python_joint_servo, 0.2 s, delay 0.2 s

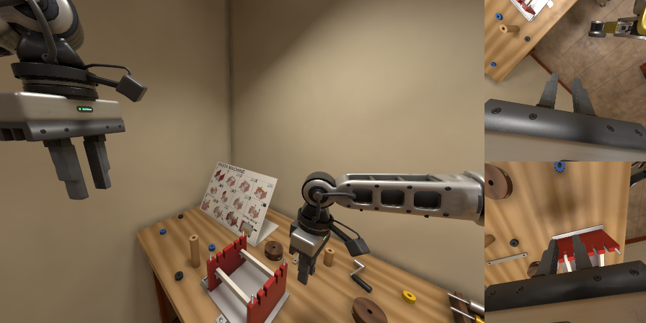R joints 109 42 -108 106 -75 80 16, 423 -159 1017, -4 4 -100, -69 72 6, 24. L joints 142 46 -103 97 -51 109 -46, 359 215 1268, 0 0 -100, -98 18 -1, 24. Torso joints 443. Base. Head -2 15. Camera 133 -2 1365, 96 -3 -26, -3 -100 0
right.servo_j([1.895, 0.729, -1.889, 1.842, -1.310, 1.399, 0.284])
right.gripper.move(0.024)
left.servo_j([2.478, 0.803, -1.802, 1.699, -0.887, 1.909, -0.805])
left.gripper.move(0.024)
torso.move(0.443)
base.move(0.000, 0.000, 0.000)
head.move(-0.027, 0.267)

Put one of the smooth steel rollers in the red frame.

right.servo_j([1.925, 1.060, -1.922, 1.902, -1.323, 1.483, 0.021])
left.servo_j([2.478, 0.803, -1.803, 1.700, -0.888, 1.908, -0.805])
